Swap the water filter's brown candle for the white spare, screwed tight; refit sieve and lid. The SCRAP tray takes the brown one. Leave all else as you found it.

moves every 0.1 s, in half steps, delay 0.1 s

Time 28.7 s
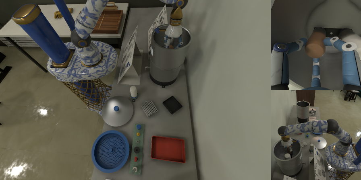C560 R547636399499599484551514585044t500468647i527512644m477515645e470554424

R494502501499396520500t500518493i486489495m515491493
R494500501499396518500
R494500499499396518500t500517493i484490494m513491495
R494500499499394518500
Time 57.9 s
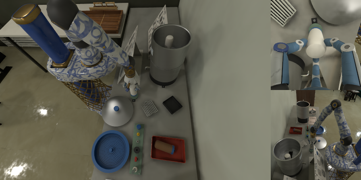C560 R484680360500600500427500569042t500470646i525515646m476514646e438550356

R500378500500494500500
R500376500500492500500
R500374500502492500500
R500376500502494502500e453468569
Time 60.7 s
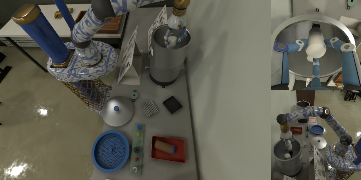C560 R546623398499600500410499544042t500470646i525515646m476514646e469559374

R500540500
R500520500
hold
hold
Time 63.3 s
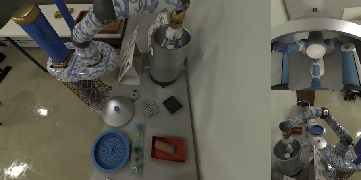C560 R546636399500600500427500568043t500470645i526515646m476515646e470560374

R500502502482568499500t500515495i479486490m518487491
R502502502477578498500t500515495i481488491m517489492
R500502500479588493500t500515495i481489492m515490494
R500502500484596489500t500514495i482490492m514491495e506492534
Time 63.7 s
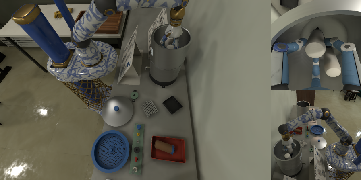C560 R546636399499599487475512596043t500468647i526514646m477513645e471557382

R500502498491598485500i483491493m513492496
R499502496495600485500i484492494m513493496
R497502496495602485500i485492495
R497502496495600485500t500514495
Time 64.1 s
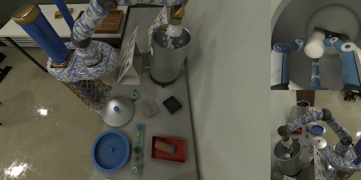C560 R547636399498599484540515590044t500467647i525513645m475513646e471555388

R497502496495600485500t500515495i487491496
R498504498495602485500t500514495m515492494
R498504498495602485500i488490496
R498504498495600483500e499496518
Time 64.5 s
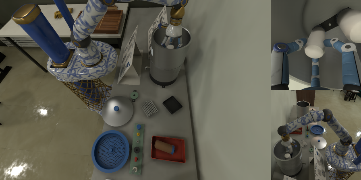C560 R547636399498599484596506527044t500468647i524515645m474514647e471553393

R498504500495602483500
R498504500495602485500m517490493
R498504500495600485500
R500504500495600483500
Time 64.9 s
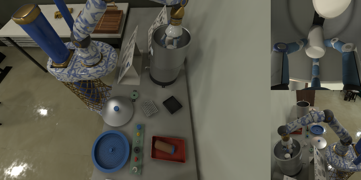C560 R546636398498599484588494452044t500470646i525516645m474515648e470552397

R500506502495600483500
R500506502497602482500
R502506502497602482500t500510498m516488492
R502506500495600483500t500509498i485487494
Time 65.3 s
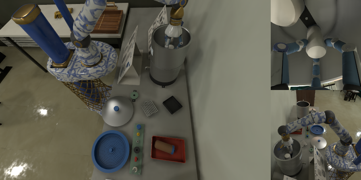C560 R546636398498599484528486405044t500471645i526516646m475516648e470551402

R502506500495600483500e501498518
R502506500495600483500
R502506500495600483500i483488493m514487493
R504506499495602483500
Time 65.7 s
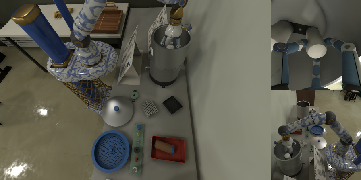C560 R546636399498599484452485413044t500470645i528515648m476516647e469551405

R504506499495598485500
R504506499495598485500i482489492
R502508498495596485500
R502510498494580487500i481490491m512488495e503514568
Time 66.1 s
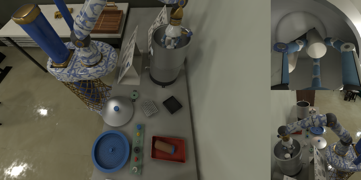C560 R546636399498599485405493470044t500470646i528515648m477516645e470551410

R502510498494562491500e508530608
R502510498495554493500m511489496e514548617
R503508495495548493500e516560609
R504506497495528495500i483492493m513492496e510546571
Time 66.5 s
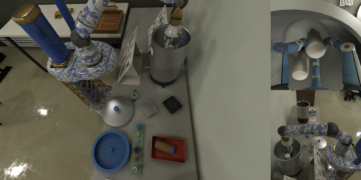C560 R546636399498599485402500517044t500468646i527514647m476514644e471556428

R504506497495508497500
hold
hold
R502500500500500500500
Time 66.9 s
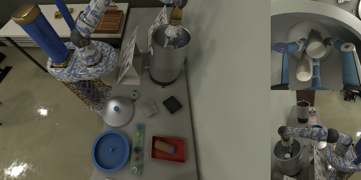C560 R546636399499599484403503525044t500469646i527515647m477515644e472561437

hold
hold
Ri482490492
R500498500500500500500
hold
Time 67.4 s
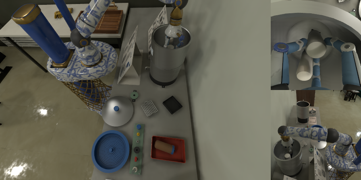C560 R546636399498599485403502525044t500469646i528515648m477515645e472561436

hold
hold
R502506498492500501500t500508497i487493495m509493497
R502508498488500500500t500502500i496498499m503498500e504518522
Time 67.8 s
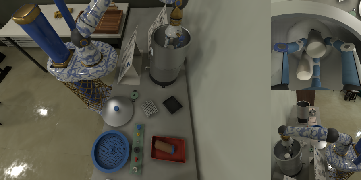C560 R546636399498599486403502525044t500469646i528515648m477515645e472561436

R502508498488500500500t500499500i501500500m500500501e502518526
R502508498490492502500t500498500i501501500m499501501e503514520
R502506498496454511500t500498500i501501500m499501500
R501504496499416518500t500497500i502500500m499501500
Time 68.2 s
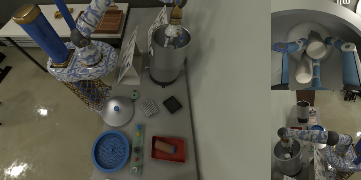C560 R546636399498598479403503523048t500468646i529516648m475516645e472564440

R499500496502398522500t500495500i506503499m496503500
R498498498502396524500t500496500i504503499m495503500
R500498500502396524500m494503500
R502498502502396522500i500501499m497501501
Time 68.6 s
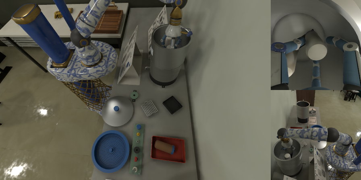C560 R546637398497597478413487453057t500463646i533518647m471518646e472560435

R500498500504396522500
R498498500504394524500
R500500500502394524500
R500500500502394524500
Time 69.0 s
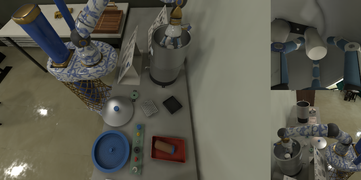C560 R546637398498597478477478405060t500462646i533519646m467519647e471556430

R500498500504394524500
R500498498504396524500
R500500500502398524500
R500498500502396524500
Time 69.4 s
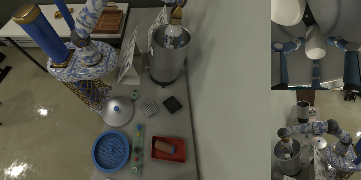C560 R546636398498598478557483420060t500462646i533519646m467519647e470554424

R500498500502396524500e499496482
R500500498502396524500
R500500500504394524500
R500498500504396524500
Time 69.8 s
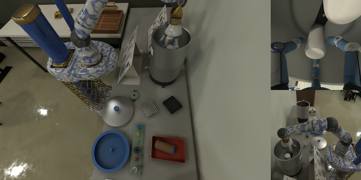C560 R546636398498597477599499486060t500462646i533519646m468519647e470553419

R500498500502394524500
R500500500502394524500
R498500500502396524500
R498498500502396524500
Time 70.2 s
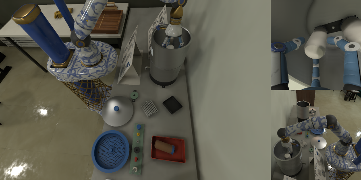C560 R547636398498597478577516562060t500462646i533519646m468519647e470552414

R500498500502394524500
R500500500504394524500
R500500500504394524500
R500498500502396524500
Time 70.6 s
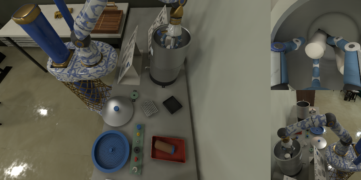C560 R546636398498597478504522597060t500462646i533519646m468519647e470551408

R500498500502394524500
R500500500502396524500
R500500498502396524500e502502488
R500500500504394524500
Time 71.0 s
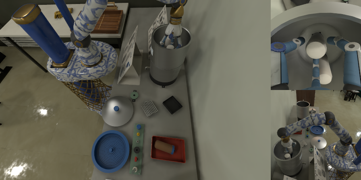C560 R546636398498597478437516576060t500462646i533519646m468519647e471552404

R500498500504396522500
R500498498501404520500
R500500500500440514500
hold
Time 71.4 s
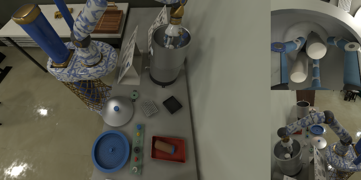C560 R546636398498597478400498499060t500462646i533519646m468519647e471552400

hold
hold
R498498500504500499500t500505500i495498500m505497500
R498498498506500499500t500511500i491495500m510494500
